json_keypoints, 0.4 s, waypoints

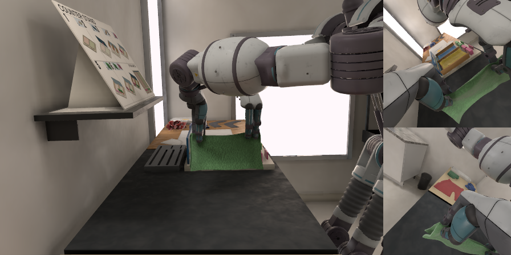R 471 219 225, 1 2 -100, 0 100 2, 1, tips 22 36 153, 31 57 153, 7 57 153. L 646 214 222, 1 0 -100, 1 100 0, 0, tips 22 -45 154, 30 -66 156, 6 -65 155. Base. Camera 597 1208 434, 7 -98 -18, -100 -7 -4
{"right": {"points": [470.1, 217.2, 344.9, 470.9, 208.9, 224.8, 471.0, 229.6, 225.1], "thumb": [22.1, 35.9, 152.7], "index": [30.7, 57.1, 153.1], "middle": [6.7, 56.9, 152.7]}, "left": {"points": [644.1, 214.2, 342.4, 645.8, 224.4, 222.4, 645.6, 204.0, 222.4], "thumb": [21.8, -44.8, 154.4], "index": [30.4, -65.9, 155.9], "middle": [5.8, -65.3, 154.7]}, "base": [0.0, 0.0, 0.000]}

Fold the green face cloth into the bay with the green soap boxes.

{"right": {"points": [470.8, 148.3, 351.7, 471.2, 140.7, 231.5, 471.2, 160.7, 231.9], "thumb": [23.0, 52.2, 148.3], "index": [29.3, 48.4, 149.2], "middle": [6.8, 54.6, 151.6]}, "left": {"points": [644.0, 144.3, 349.9, 646.2, 154.0, 229.9, 646.0, 134.0, 229.9], "thumb": [23.3, -67.1, 146.7], "index": [29.0, -48.8, 149.1], "middle": [6.3, -59.5, 152.0]}, "base": [0.1, 0.5, 0.000]}
